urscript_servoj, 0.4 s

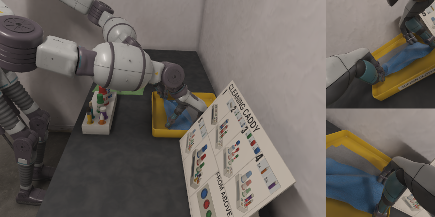R joints 80 43 -79 63 61 -45 29, 883 -381 29, -7 1 -100, 100 -1 -7, 81, tips 11 -27 145, 30 74 154, 6 75 155. L joints 75 9 -83 79 13 -71 78, 788 -174 55, 18 -1 -98, -98 1 -18, 0, tips 23 -49 154, 31 -66 156, 6 -57 153. Torso joints 528. Base. Camera 716 -1167 611, 6 84 -54, 100 -4 6
servoj([1.3879, 0.7561, -1.3811, 1.1020, 1.0677, -0.7825, 0.5018]) # right
rq_move(82) # right
set_thumb([0.011, -0.027, 0.145]) # right
set_index([0.030, 0.074, 0.154]) # right
set_middle([0.006, 0.075, 0.155]) # right
servoj([1.3071, 0.1542, -1.4418, 1.3799, 0.2351, -1.2478, 1.3590]) # left
rq_move(255) # left
set_thumb([0.023, -0.049, 0.154]) # left
set_index([0.031, -0.066, 0.156]) # left
set_middle([0.006, -0.057, 0.153]) # left
set_torso([0.528])
set_base([0.000, 0.000, 0.0000])

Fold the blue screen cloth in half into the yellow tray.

servoj([1.3878, 0.7552, -1.3815, 1.1005, 1.0676, -0.7827, 0.5015]) # right
rq_move(81) # right
set_index([0.030, 0.075, 0.154]) # right
set_middle([0.006, 0.075, 0.154]) # right
servoj([1.2814, 0.1567, -1.4545, 1.3879, 0.1804, -1.2434, 1.3908]) # left
set_thumb([0.025, -0.085, 0.138]) # left
set_index([0.028, -0.039, 0.144]) # left
set_middle([0.007, -0.051, 0.149]) # left
